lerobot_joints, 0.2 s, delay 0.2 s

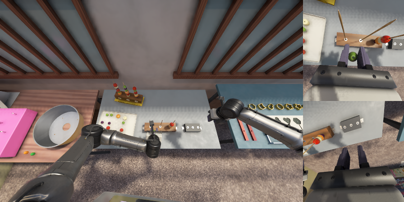R joints 69 66 -94 111 73 -71 48, 436 -355 318, 0 0 -100, 0 -100 0, 24. L joints 37 19 -95 114 -4 -96 -85, 341 0 225, 62 1 -78, 2 -100 0, 25. Torso joints 553. Base. Head 6 64. Camera 221 6 941, 43 4 -90, 10 -99 0
{"right_j1.pos": 69.0, "right_j2.pos": 65.7, "right_j3.pos": -94.3, "right_j4.pos": 110.8, "right_j5.pos": 72.9, "right_j6.pos": -71.5, "right_j7.pos": 48.3, "right_grip.pos": 26, "left_j1.pos": 36.8, "left_j2.pos": 18.6, "left_j3.pos": -95.3, "left_j4.pos": 114.1, "left_j5.pos": -3.5, "left_j6.pos": -96.5, "left_j7.pos": -84.7, "left_grip.pos": 26, "t1.pos": 552.8, "forward.pos": 0.0, "left.pos": 0.0, "turn_left.pos": 0.0, "pan.pos": 5.8, "tilt.pos": 64.3}

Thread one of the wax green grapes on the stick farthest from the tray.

{"right_j1.pos": 69.0, "right_j2.pos": 65.7, "right_j3.pos": -94.3, "right_j4.pos": 110.8, "right_j5.pos": 72.9, "right_j6.pos": -71.5, "right_j7.pos": 48.2, "right_grip.pos": 26, "left_j1.pos": 40.6, "left_j2.pos": 5.5, "left_j3.pos": -90.6, "left_j4.pos": 108.3, "left_j5.pos": 1.9, "left_j6.pos": -103.4, "left_j7.pos": -88.4, "left_grip.pos": 21, "t1.pos": 552.8, "forward.pos": 0.0, "left.pos": -0.1, "turn_left.pos": 0.0, "pan.pos": 5.9, "tilt.pos": 64.3}
